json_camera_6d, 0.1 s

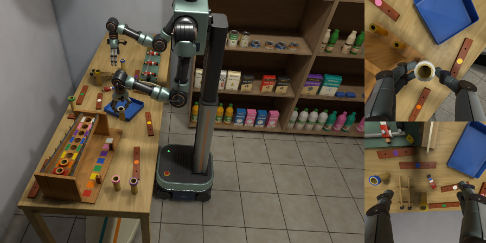R -450 -434 1938, -5 74 67, -3 67 -74, 126, tips 0 -75 146, 12 74 147, -12 74 147. L -353 -75 1643, -13 61 78, 88 -28 38, 34, tips 0 26 145, 12 -25 147, -12 -25 147. Base. Camera 1260, 5 -74 -67
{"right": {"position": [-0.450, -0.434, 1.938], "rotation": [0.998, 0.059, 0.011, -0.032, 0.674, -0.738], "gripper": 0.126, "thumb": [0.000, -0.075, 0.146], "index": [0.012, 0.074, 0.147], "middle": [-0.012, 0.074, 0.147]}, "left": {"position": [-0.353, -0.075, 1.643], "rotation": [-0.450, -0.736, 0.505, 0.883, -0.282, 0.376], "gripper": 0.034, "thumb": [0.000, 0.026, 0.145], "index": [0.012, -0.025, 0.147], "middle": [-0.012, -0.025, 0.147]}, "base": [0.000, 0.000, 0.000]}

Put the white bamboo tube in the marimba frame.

{"right": {"position": [-0.450, -0.434, 1.938], "rotation": [0.998, 0.060, 0.012, -0.032, 0.674, -0.738], "gripper": 0.126, "thumb": [0.000, -0.075, 0.146], "index": [0.012, 0.074, 0.147], "middle": [-0.012, 0.074, 0.147]}, "left": {"position": [-0.386, -0.112, 1.608], "rotation": [-0.412, -0.767, 0.492, 0.898, -0.250, 0.362], "gripper": 0.019, "thumb": [0.000, 0.015, 0.142], "index": [0.012, -0.015, 0.145], "middle": [-0.012, -0.016, 0.145]}, "base": [0.000, 0.000, 0.000]}
